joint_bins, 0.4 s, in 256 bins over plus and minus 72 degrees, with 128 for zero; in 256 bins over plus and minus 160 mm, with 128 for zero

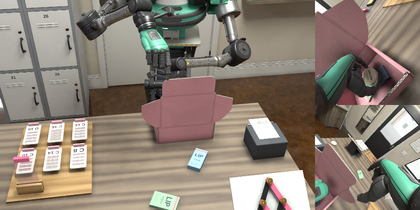R joints 82 24 -53 85 54 -77 18, 618 -43 323, 18 2 -98, 86 49 17, 53, tips 15 1 125, 15 94 126, 6 43 74, -10 40 66, -21 39 60. L joints 50 17 -59 91 15 -84 48, 541 19 48, 1 14 -99, -100 9 0, 41, tips 14 -8 124, 15 -83 126, 6 -44 65, -10 -43 57, -22 -41 51. Torso joints 309. Base. Camera 1628 -25 937, -80 -2 -60, -3 100 0

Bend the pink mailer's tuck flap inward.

129 123 127 124 126 128 130 141 128 128 128 128 128 128 128 128 128 128 128 128 128 128 128 130 128 130 131 130 124 127 108 129 127 128 128 129 128 128 128 132 128 130 134 128 129 134 128 128 128 128
